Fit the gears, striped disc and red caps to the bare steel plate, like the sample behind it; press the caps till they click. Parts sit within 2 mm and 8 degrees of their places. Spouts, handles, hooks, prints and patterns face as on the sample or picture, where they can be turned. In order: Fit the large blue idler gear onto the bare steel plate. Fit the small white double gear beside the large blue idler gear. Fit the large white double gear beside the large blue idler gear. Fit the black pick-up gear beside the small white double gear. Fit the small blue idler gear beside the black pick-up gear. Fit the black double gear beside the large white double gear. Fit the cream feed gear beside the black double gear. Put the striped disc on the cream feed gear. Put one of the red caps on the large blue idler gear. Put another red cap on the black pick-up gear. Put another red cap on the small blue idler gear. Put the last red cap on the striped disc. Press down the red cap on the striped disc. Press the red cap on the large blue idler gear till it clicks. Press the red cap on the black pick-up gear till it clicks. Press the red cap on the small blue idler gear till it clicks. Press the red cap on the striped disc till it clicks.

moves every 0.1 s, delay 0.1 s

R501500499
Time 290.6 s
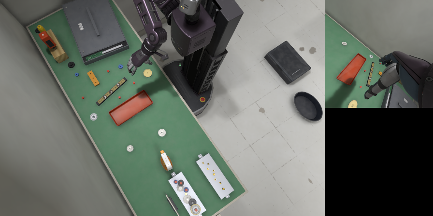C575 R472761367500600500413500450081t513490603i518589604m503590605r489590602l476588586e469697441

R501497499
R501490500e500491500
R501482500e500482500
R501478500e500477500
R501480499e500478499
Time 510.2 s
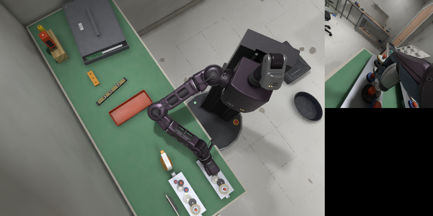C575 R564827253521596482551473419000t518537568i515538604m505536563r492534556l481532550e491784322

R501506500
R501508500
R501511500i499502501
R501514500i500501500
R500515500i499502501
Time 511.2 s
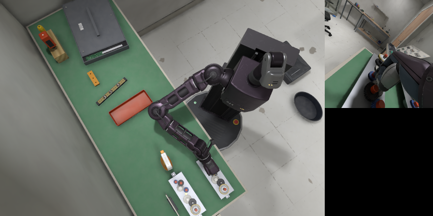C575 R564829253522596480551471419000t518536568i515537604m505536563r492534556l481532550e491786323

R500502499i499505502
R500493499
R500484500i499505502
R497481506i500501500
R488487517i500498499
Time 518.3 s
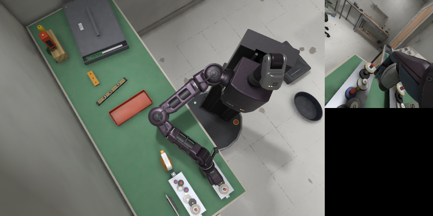C575 R566814241521596482552473419000t518537568i515540605m505536563r492534556l481532550e492774313

R525509471
R518509479
R511509488
R505507496
R502506499
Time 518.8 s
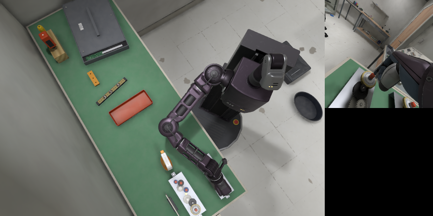C575 R575819229521596482552473419000t518537568i515540605m505536563r492534556l481532550e504778302

R501504500
R501505501
R501507501
R501510500
R501514500
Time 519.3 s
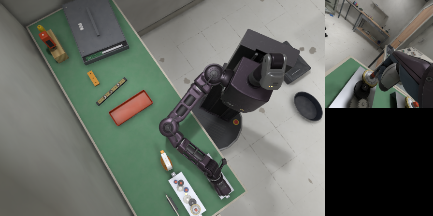C575 R575821229521596481551472419000t518537568i515540605m505536563r492534556l481532550e505780302

R501517500i499501500e503505500
R501518500
Ri499501500
Ri499500500
Ri500501500
hold
R500512500
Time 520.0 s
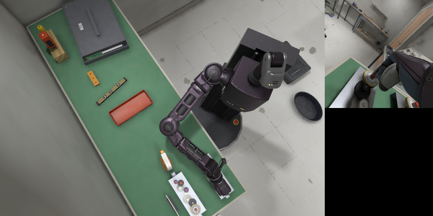C575 R575822229522595479551471419000t518537567i514540604m505536563r492534556l481532550e505780302

R500504500
R500492501
R498478504
R494471513i500501500
R488476526i500501500
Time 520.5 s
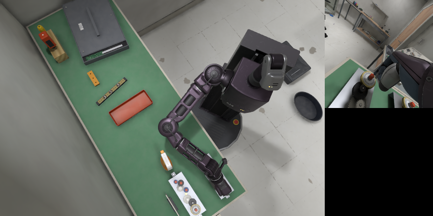C575 R574816230521596481551473419000t518537568i515538604m505536563r492534556l481532550e504777302

R484487534i500501500
R482493535i499502501
R484497531
R488498524i500501501
R493499517i500502501
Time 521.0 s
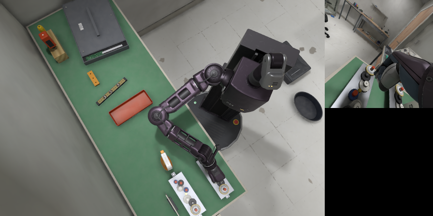C575 R565811246521596481551473419000t518537568i515539604m505536563r492534556l481532550e492774314

R496499512i500501500e493495509
R497500508
R498500505
hold
R501499501i500501501
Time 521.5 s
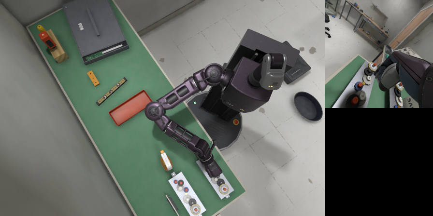C575 R563811251521596481551473419000t518537568i515538604m505536563r492534556l481532550e488773319

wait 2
Ri499502501
hold
Rt499501507i499508502m500500503
Rt498493525i499523504m499501517r500499511l501499505
Rt496473536i500537503m498524537r499507531l500501522
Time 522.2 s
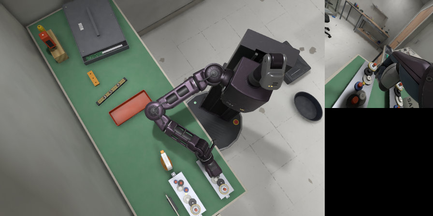C575 R563810251521596482551473419000t518537569i514541605m505536563r492534556l481532550e488773319

Rt496457528i502541498m498546537r498537545l498521539
Rt497461513i503526497m499545524r498551535l494546534
Rt498475500i502517496m500529506r499544515l495554513
Rt499489498i502509497m500516500r500524501l498534498
Rr500512498l500514495
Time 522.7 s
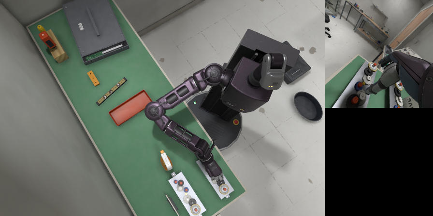C575 R563810251521596482551473419076t513494604i516584606m503581606r489578604l477572592e488773319

Rr500507499l500506497
Ri501503499
hold
hold
hold
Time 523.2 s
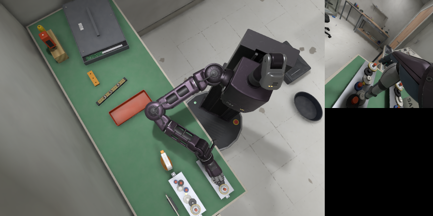C575 R563810251521596482551473419081t512489603i518587605m503590605r489590602l476588586e488773319

hold
hold
hold
hold
hold
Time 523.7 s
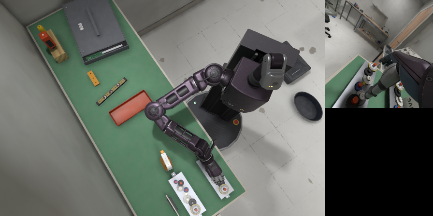C575 R563810251521596482551473419081t512489603i518587605m503590605r489590602l476588586e488773319

hold
hold
hold
hold
hold
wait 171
done
